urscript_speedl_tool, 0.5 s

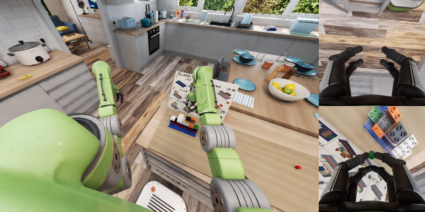R 215 544 466, 0 100 0, -93 1 -36, 9, tips 19 -13 146, 18 12 146, -18 4 145, -18 -5 145. L -294 535 495, 0 100 0, -42 0 -91, 43, tips 18 30 146, 18 -29 146, -18 -30 146, -18 30 147. Base. Camera 681, 0 75 66, 100 0 0

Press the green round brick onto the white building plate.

speedl(in_tool([-0.016, 0.101, -0.040, -0.02, 0.00, 0.04]), a=5) # right
rq_move(255) # right
set_thumb([0.000, 0.000, 0.000]) # right
set_index([0.000, 0.000, 0.000]) # right
set_middle([0.000, 0.000, 0.000]) # right
set_ring([0.000, 0.000, 0.000]) # right
speedl(in_tool([0.000, 0.000, 0.000, 0.00, 0.00, 0.00]), a=5) # left
rq_move(167) # left
set_thumb([0.000, 0.000, 0.000]) # left
set_index([0.000, 0.000, 0.000]) # left
set_middle([0.000, 0.000, 0.000]) # left
set_ring([0.000, 0.000, 0.000]) # left
set_base([0.000, 0.000, 0.000])
